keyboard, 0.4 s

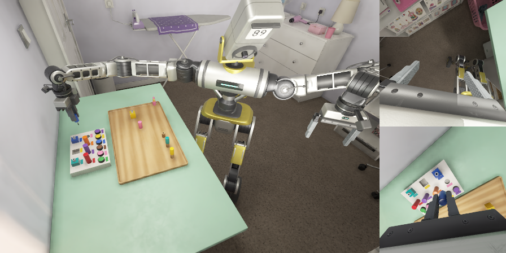R -511 605 722, 1 100 -1, -1 1 100, 19. L 488 484 495, 0 100 0, -95 0 30, 110. Base. Camera 781, 2 67 74, 100 -3 0

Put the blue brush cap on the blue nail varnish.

R> a35 f44 s12 q3 x18
